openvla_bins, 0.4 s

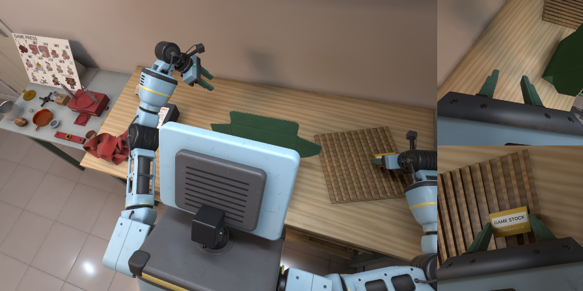R 637 54 989, 11 3 99, 99 -12 -11, 74. L -34 -248 1033, 67 33 67, 4 88 -47, 46. Base. Camera 1034, -15 -46 -87

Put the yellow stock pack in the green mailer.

79 123 98 130 132 136 153 128 128 128 128 128 128 106 128 128 128
